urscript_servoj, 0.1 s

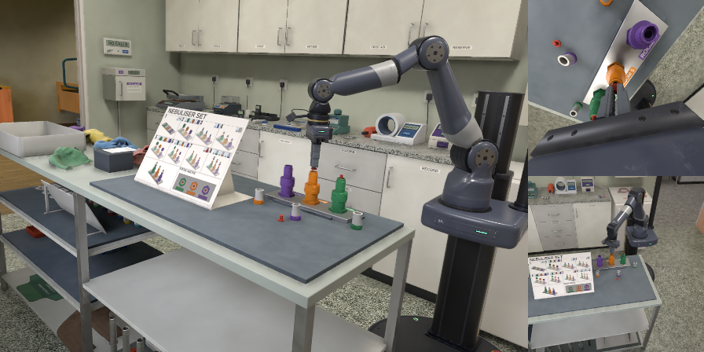R joints 43 39 67 0 74 -1, 439 -359 157, 0 0 -100, -68 -73 0, 7. Torso joints 499. Base. Camera 1486 324 421, -74 -63 -25, -66 75 6
servoj([0.7572, 0.6886, 1.1689, -0.0028, 1.2848, -0.0099])
rq_move(238)
set_torso([0.499])
set_base([0.000, 0.000, 0.0000])

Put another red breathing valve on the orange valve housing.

servoj([0.7568, 0.6978, 1.1839, -0.0028, 1.2611, -0.0094])
rq_move(254)
set_base([0.000, 0.000, -0.0001])
